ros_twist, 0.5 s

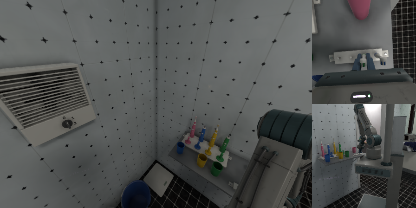R 338 -332 31, 29 -17 -94, -49 -87 0, 14. Base. Camera 14 163 735, 86 13 -48, 15 -99 0

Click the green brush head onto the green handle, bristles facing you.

twist: {linear: {x: 0.078, y: 0.021, z: 0.126}, angular: {x: 0.00, y: 0.00, z: 0.00}}
gripper: {position: 0.007}
cmd_vel: {linear: {x: 0.000, y: 0.000}, angular: {z: 0.000}}
